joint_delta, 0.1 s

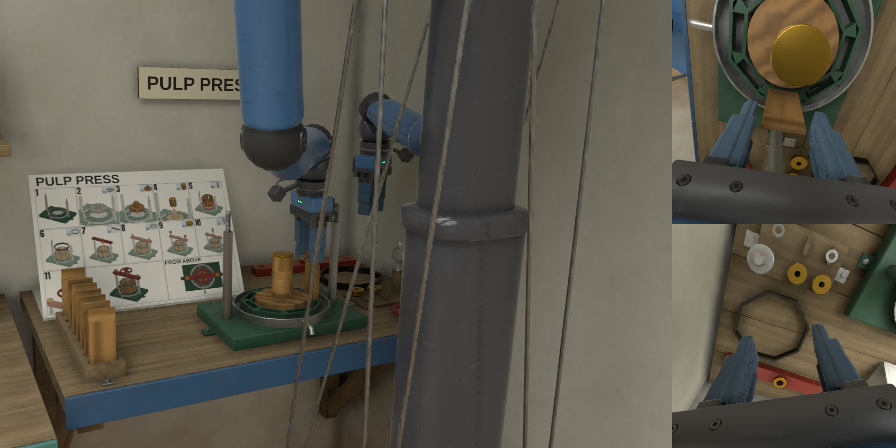R joints 8 8 91 0 -100 -36, 485 -274 940, 0 0 -100, -47 88 0, 54. L joints -42 8 81 0 -89 -50, 386 -56 882, 1 -1 -100, 100 -3 1, 52. Torso joints 835. Base. Camera -803 650 1270, 82 -53 -23, -53 -85 5

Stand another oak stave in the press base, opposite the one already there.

L509495544500461506500 B500500500
